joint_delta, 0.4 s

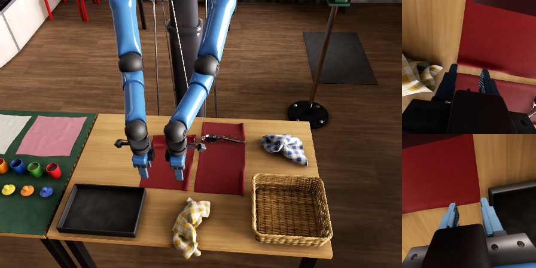R joints -15 40 47 0 -87 -75, 634 -67 83, -1 0 -100, 100 0 -1, 42. L joints -15 39 48 0 -87 -75, 634 69 85, 0 0 -100, -100 0 0, 42. Torso joints 735. Base. Camera 1457 268 1156, -69 -9 -72, -10 99 -3

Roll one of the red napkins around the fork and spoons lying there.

R500499509500492500500 L500499508500493500500 T453 B500500500
